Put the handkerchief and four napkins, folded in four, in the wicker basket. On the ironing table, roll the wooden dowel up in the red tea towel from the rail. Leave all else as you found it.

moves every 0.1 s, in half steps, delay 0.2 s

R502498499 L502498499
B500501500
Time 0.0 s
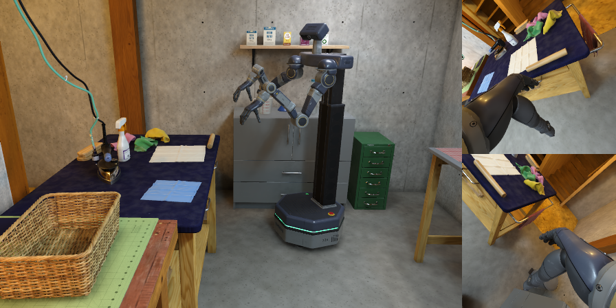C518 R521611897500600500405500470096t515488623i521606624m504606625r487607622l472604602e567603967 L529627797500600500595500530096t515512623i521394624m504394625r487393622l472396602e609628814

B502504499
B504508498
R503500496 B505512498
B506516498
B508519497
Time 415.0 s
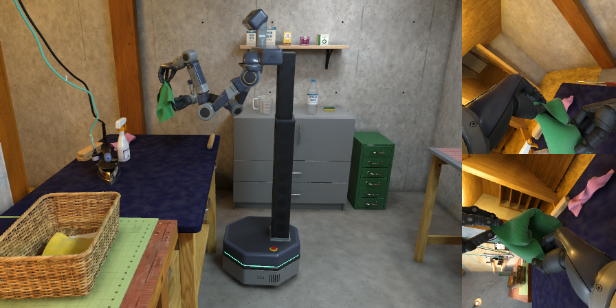C518 R418587759485482403407537508006t515537625i521559625m504557625r488558622l472558609e505615854 L406561767460590514570540441000t514463625i522452625m504451626r487453622l473451609e467597731

Rt500506500i500495500m500495500r500495500l500495500
Rt499506500i500495500m500495500r500494500l500494500
Ri500493499m500494500r500494500
Ri500492498
Rt500510497i499495498m501497498
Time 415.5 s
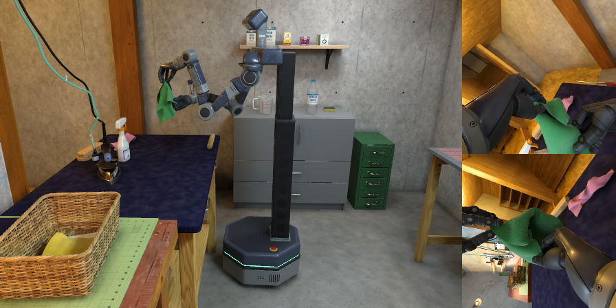C518 R418587759485482403407537508000t515541626i521555627m503551626r488550622l472550610e505615854 L406561767460590514570540441000t514463625i522452625m504451626r487453622l473451609e467597731

Rt501517495i499492497m501496497
Rt502522493i498490496m501495497
Rt502522493i499488496
Rm501493497
hold
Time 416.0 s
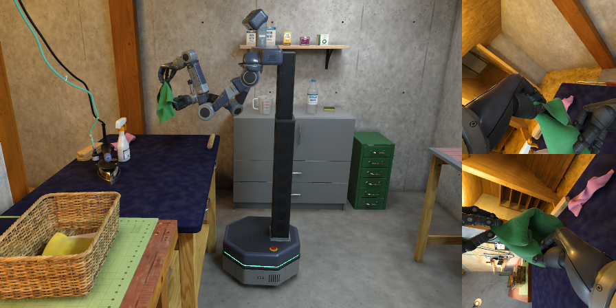C518 R418587759485482403407537508000t515542626i522554626m504551626r488547622l472549609e505615854 L406561767460590514570540441000t514463625i522452625m504451626r487453622l473451609e467597731

hold
hold
hold
R502496508508500503500 L499496494503500496500
R503492514516500505500e486486520 L496492488507498492500
R502490521521500507500e482482527 L497492484511496490500
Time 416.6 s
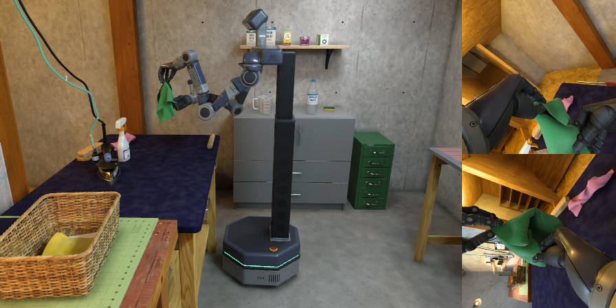C518 R418587760485485402407536508000t515542626i523553627m504551627r488547622l472549609e505615855 L406561766461591515570540441000t514463625i522452625m504451626r487453622l473451609e466596731

R501488524525500510500e484482526 L497494481513496489500
R502486526528498511500 L497496479514496488500
R503486528530498512500 L498498479514496488500
R503486530532500511500 L500502478515494486500
R503486530533500513500 L500506478515494486500
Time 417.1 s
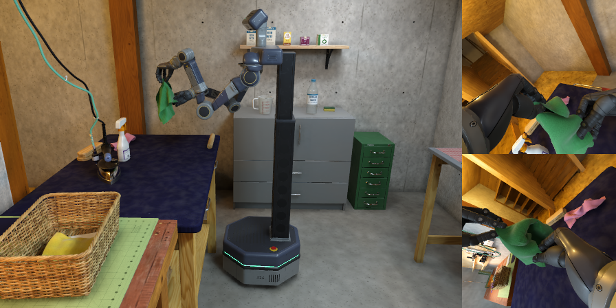C518 R418584766486508401404524515000t515542626i523553627m504551627r488547622l472549609e501609862 L405560761470592525577539449000t514463625i522452625m504451626r487453622l473451609e465594730

R503484530533500513500 L503510479515496486500
R503484530535500512500 L505514479517496485500
R502484530535498512500e473454536 L507516479517494485500
R503484530533498513500e475454535 L510520479515494486500
R503486528530500512500e478458528 L512522483516494488500
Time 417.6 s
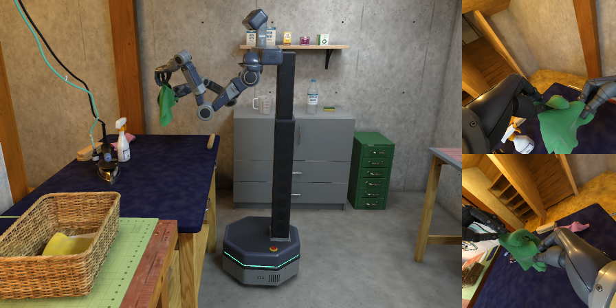C518 R418582775484538409402507520000t515543626i523553627m504551627r488547622l472549609e495600871 L405563756481591538585535459000t514463625i522452625m504451626r487453622l473451609e466596729

R503486525530500512500 L513524485516496488500
R503488523528500511500 L513526487513496487500
R502490521525500510500 L515528490512496488500
R503490519522500509500 L514526493509496491500
R503492516519500506500 L513522494508498494500
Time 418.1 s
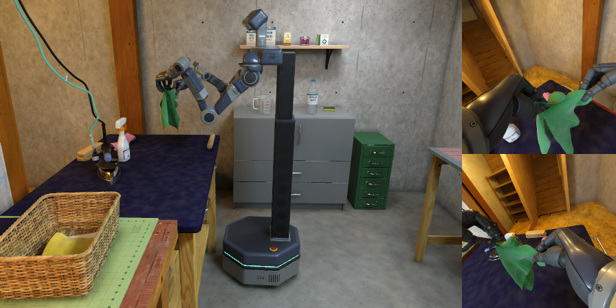C518 R418579783479559422402491520000t515543626i523554627m504551627r488547622l472549609e490590877 L409571753491586550590529468000t515463625i522453625m504451626r487453622l473451609e471602729

R504494512511500504500 L507512496504498496500
L504502498
hold
hold
hold
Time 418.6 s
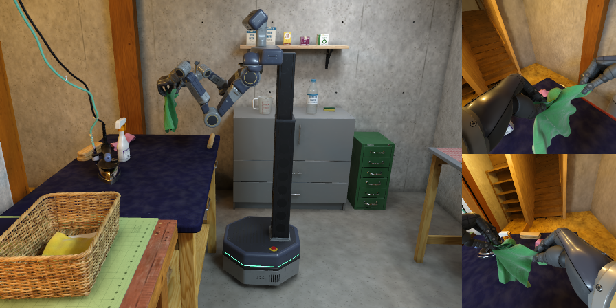C518 R418579785477566428403486518000t515543626i523554627m504551627r488547622l472549609e489586878 L410574753493584554592527471000t515463625i522453625m504451626r487453622l473451609e474604730

hold
hold
hold
hold
hold
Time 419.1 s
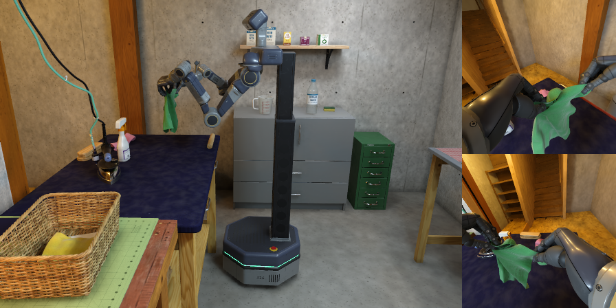C518 R418579785477566428403486518000t515543626i523554627m504551627r488547622l472549609e489586878 L410574753493584554592526471000t515463625i522453625m504451626r487453622l473451609e474604730

hold
hold
hold
hold
hold
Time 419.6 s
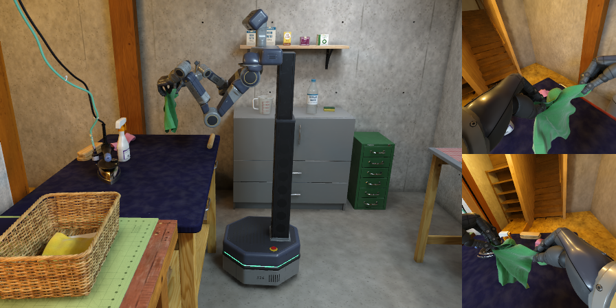C518 R418579785477566428403486518000t515543626i523554627m504551627r488547622l472549609e489586878 L410574753493584554592526471000t515463625i522453625m504451626r487453622l473451609e474604730

hold
hold
hold
hold
hold
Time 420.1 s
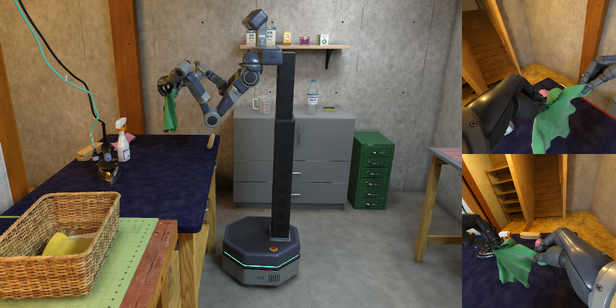C518 R418579785477566428403486518000t515543626i523554627m504551627r488547622l472549609e489586878 L410574753493584554592526471000t515463625i522453625m504451626r487453622l473451609e474604730

L503498501t501487495i499504498m500502498r500496501l499497501
R501498502502500499500 L501498502t500501499i500489502m499489500r499487501l497487502
R501488502510500502500 L501494493t500516500i500475502m500479501r498471502l499475501
R502476504518502505500 L503492479501502502500t500520500i501472501m500477500r499475500l501475500
R502466504520500504500e468444502 L505490464t500519500i499478498m501483499r501484499l502483499
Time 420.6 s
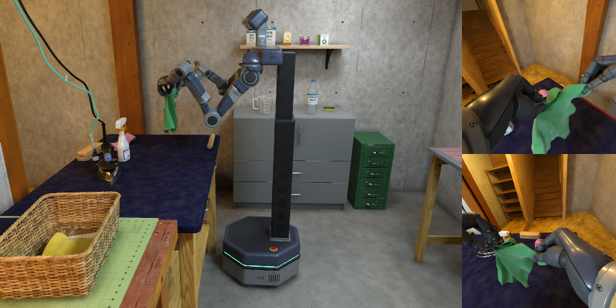C518 R418578786477568431403485518000t515543626i523554627m504551627r488547622l472549609e487584879 L410574752493584553592526471007t515465624i522445627m504442626r486441623l470439611e473604729

R502458504521500503500e466434503 L505488455t500509499m500490499r502493498l502492499
R501456506522502505500 L506490462i499496499
R501460506522500505500 L506494472t500499500i500501500m500499500r501500499l500500499
R502468508525500506500 L508498485508498494500t500500501i500501500m500499500r501500500l500499500
R502476508528500506500 L508504494517494489500r500501500l499500500
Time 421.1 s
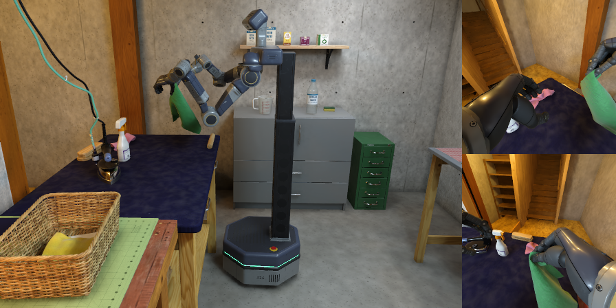C518 R417569788473579445404478515000t515543625i523554627m504551627r488547622l472549609e480571879 L411572743493584554591527470044t515483624i521423625m504424625r487423622l473421610e471602726

R501478511528500506500 L510512497521494488500r500499500
R499480512529498508500e488450495 L513518498521494488500m500501500r499500500l500501500
R501480511529498508500e491448495 L514522497521494488500t500500499m500501500
R502482513528500506500 L517528498521494488500t500499499r500501500
R502484513528500506500 L519534497521494488500
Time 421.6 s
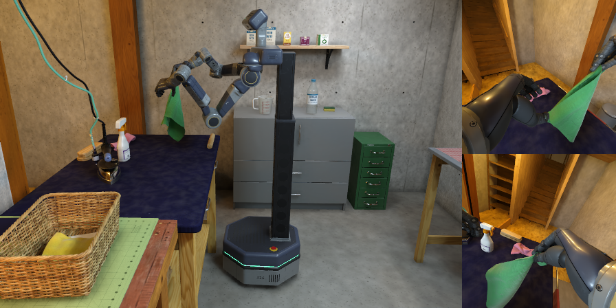C518 R416563791468589467405469507000t515543625i523554627m504551627r488547622l472549609e475557878 L413574742498574567595522479044t515483625i521424625m504424625r487423621l472422609e474605726

R501486511528500506500 L519538497521496488500
R500488509529500508500 L521544497522496489500i500501500
R501490506529498508500 L521548498522494489500i500500501l500501500
R504492503528498506500e494460483 L523552497521494488500t500495500i500502500m500502500
R503494501525500506500 L526558498521494488500t500501500i500501500m500501500r500501500
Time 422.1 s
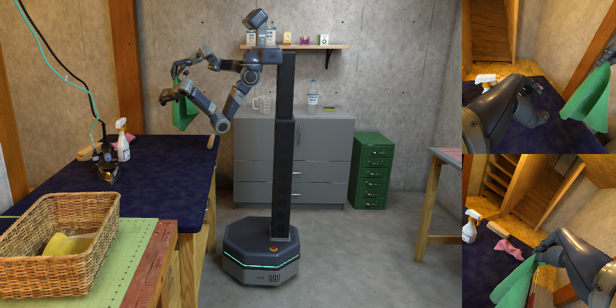C518 R416559795462592492408462498000t515543625i523554627m504551627r488547622l472549609e473545875 L418585742502559581598514488042t515482624i521424625m504424625r488424621l473422609e485612729

R503498501515500504500 L526564498521494488500t500500501
L526566498521496488500t500501500
L529570499521496488500
R503498501 L529568499519494488500
L520542499
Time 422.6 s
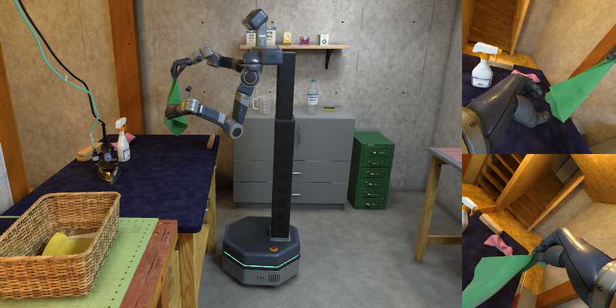C518 R416559796459591506409460491000t515543625i523554627m504551627r488547622l472549609e472539872 L426603742503539592600503495040t515481624i521426625m504425625r488425621l473423609e507622731

hold
L502500499500500500500
L500500500
hold
hold
